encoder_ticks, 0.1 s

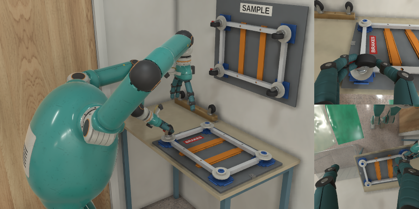R joints -4 140 51 101 139 -95 -46, 367 -243 1190, 0 0 -100, 0 100 0, 126, tips 0 -75 146, 12 74 147, -12 74 147. L joints 106 43 -100 134 -145 99 38, 458 92 904, 76 12 -64, 15 -99 -1, 39, tips 0 28 144, 12 -29 146, -12 -29 146. Torso joints 445. Base. Camera -220 -1369 1691, 36 85 -38, 92 -40 -3
2001,3640,2624,3201,3627,969,1525,126,0,-75,146,12,74,147,-12,74,147,3252,2538,910,3572,404,3179,2486,39,0,28,144,12,-29,146,-12,-29,146,445,0,0,2048

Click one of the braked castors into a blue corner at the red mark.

2001,3639,2624,3201,3627,969,1525,126,0,-75,146,12,74,147,-12,74,147,3254,2542,914,3573,407,3177,2481,25,0,-12,123,12,6,133,-12,6,132,445,0,0,2048
